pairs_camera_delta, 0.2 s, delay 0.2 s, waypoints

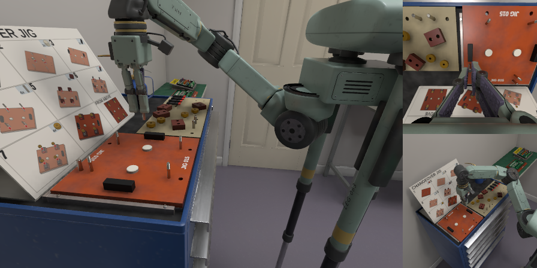R -144 -70 499, -1 90 43, -11 42 -90, 6. Base. Camera 260, 3 -90 -43

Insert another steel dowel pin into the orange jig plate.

position x=-73 y=+12 z=-29 rotation rx=-0.2 ry=+0.4 rz=+1.3 grip=-6 | base forward=+0 left=+0 turn_left=+0.0
